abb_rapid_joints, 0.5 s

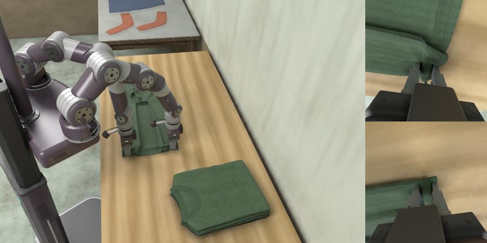R joints 3 48 62 43 -1 27 27, 467 -214 817, 0 -1 -100, -49 -87 1, 29. L joints -54 61 24 88 1 7 23, 279 -112 817, 0 0 -100, -50 -87 0, 29. Torso joints 822. Base. Camera -260 -1050 1955, 51 54 -67, 75 -66 4
T_ROB_R: MoveAbsJ [3.2,47.6,62.0,43.4,-0.8,27.1,27.0], vmax, fine, tool0;
T_ROB_R: g_MoveTo 28.8;
T_ROB_L: MoveAbsJ [-53.7,60.8,23.5,87.9,1.2,7.5,22.6], vmax, fine, tool0;
T_ROB_L: g_MoveTo 28.6;
Set_torso [821.9];
Set_base [0.0,0.0,0.0];

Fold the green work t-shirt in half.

T_ROB_R: MoveAbsJ [2.4,49.0,61.2,42.6,0.0,27.4,27.1], vmax, fine, tool0;
T_ROB_R: g_MoveTo 13.3;
T_ROB_L: MoveAbsJ [-52.6,61.1,23.7,88.1,0.6,7.3,22.0], vmax, fine, tool0;
T_ROB_L: g_MoveTo 13.2;
Set_base [0.1,0.0,0.0];
